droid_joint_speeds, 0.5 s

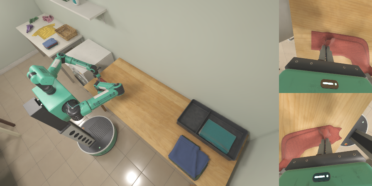R joints 83 13 -117 109 -107 66 -23, 414 11 51, 0 0 -100, -82 -57 0, 3. L joints 79 48 -108 104 76 -67 61, 533 247 52, 0 -1 -100, 1 -100 1, 3. Torso joints 714. Base. Camera 143 -981 1415, 35 41 -84, 66 -75 -8

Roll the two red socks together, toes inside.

[-0.06, -0.03, -0.06, -0.07, -0.06, -0.06, 0.00, 1.00, -0.04, -0.05, -0.06, -0.07, -0.03, 0.09, 0.00, 0.99, -0.002, 0.000, 0.000, 0.000]
